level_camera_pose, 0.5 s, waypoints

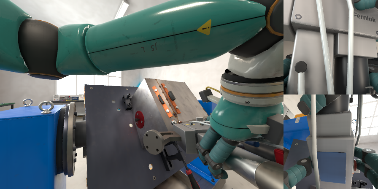R 217 120 270, -96 22 17, -20 -97 14, 54, tips 0 -29 146, 12 39 146, -12 45 146. L 183 130 187, 26 88 40, 96 -29 1, 71, tips 0 51 144, 12 -39 146, -12 -35 145. Base. Head 3 0. Camera 1097, 0 0 100, 100 0 0
R554530318404522517480403514054t500500500i500500500m500500500 L546532297526588540596471501071t500500500i500500500m500500500 B500500500 E500500

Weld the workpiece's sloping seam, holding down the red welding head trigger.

R539490338404523518480403515040t500526491i500476495m500483498 L530491316526588540596472501056t500472497i500523496m500520497
